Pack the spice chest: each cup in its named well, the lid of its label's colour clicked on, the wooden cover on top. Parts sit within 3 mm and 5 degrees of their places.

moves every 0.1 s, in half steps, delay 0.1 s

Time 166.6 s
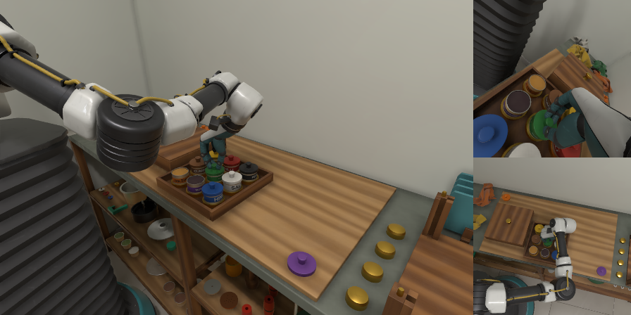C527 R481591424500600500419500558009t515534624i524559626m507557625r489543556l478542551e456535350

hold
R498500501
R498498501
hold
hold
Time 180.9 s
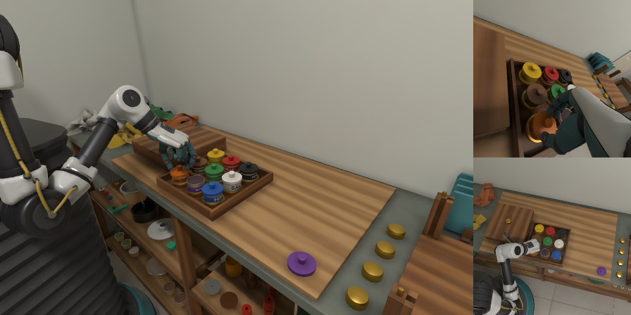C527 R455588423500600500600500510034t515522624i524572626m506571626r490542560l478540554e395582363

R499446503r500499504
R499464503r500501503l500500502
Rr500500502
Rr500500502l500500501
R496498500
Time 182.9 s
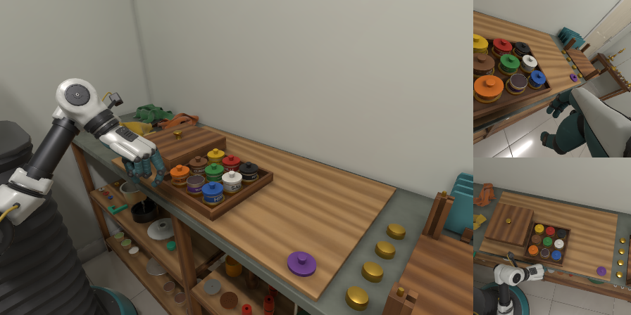C527 R443580387499600500599501484034t515523624i524571626m506571626r490540566l478539560e375582348

hold
hold
hold
R519500501500502500500
R540500498500506500500
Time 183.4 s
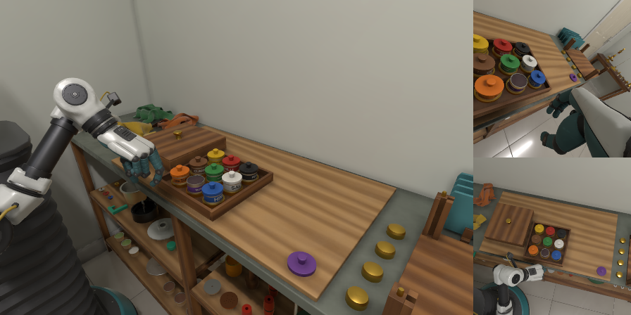C527 R443580387500600500599500484034t515523624i524571626m506571626r490540566l478539560e377581346

R560500493500508500500
R576502488500508500500
R592504484
R602504480
R602504473499498498500
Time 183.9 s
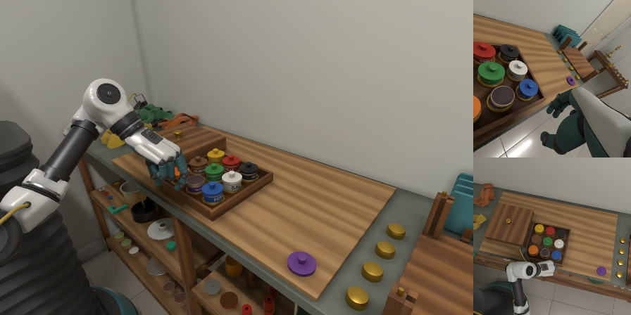C527 R463581383499600500598501479034t515523624i524571626m506571626r490540566l478539560e402565326

R602506469501494497500
R600506465502490499500
R598508462502484499500
R598510457502478499500
R596510454501474497500
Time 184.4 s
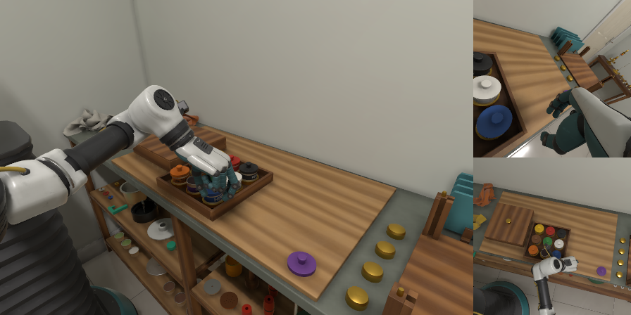C527 R490584373499600500599501487034t515523624i524571626m506571626r490540566l478539560e419534309

R593510449499468498500
R589512446499466498500
R582512446501464497500
R573516446502464499500
R562516448499464498500
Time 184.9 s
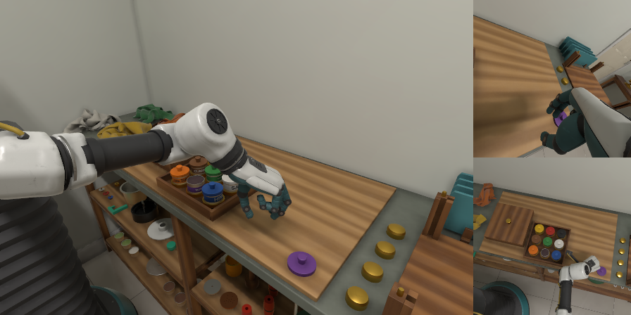C527 R514587359499600500599501516034t515523624i524571626m506571626r490540566l478539560e423528310

R553520451499464498500
R547522457499466498500
R537522465501472497500
R525522476501480497500
R513520486499486498500
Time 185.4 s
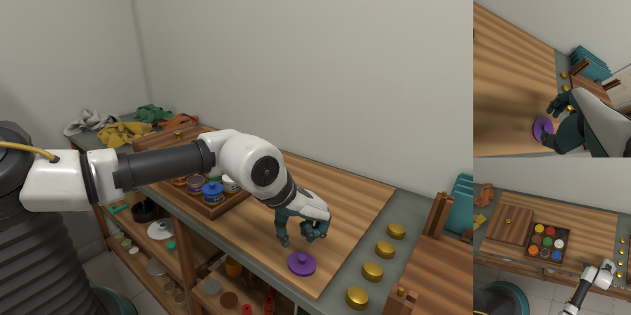C527 R528594346500600501590500544034t515523624i524571626m506571626r490540566l478539560e428536321

R503512494
hold
hold
hold
hold
hold
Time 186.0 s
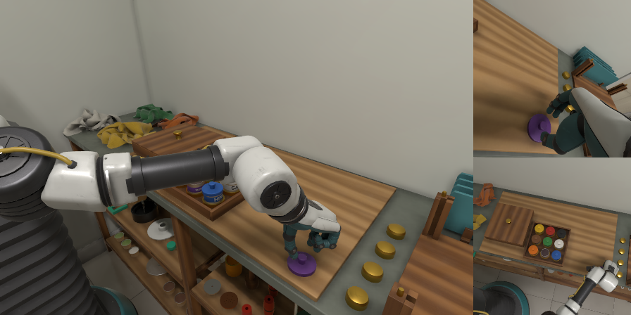C527 R529596345500600500588500547034t515523624i524571626m506571626r490540566l478539560e429538324

R493494500
hold
hold
hold
R496510500t500505500i500494500m500494500
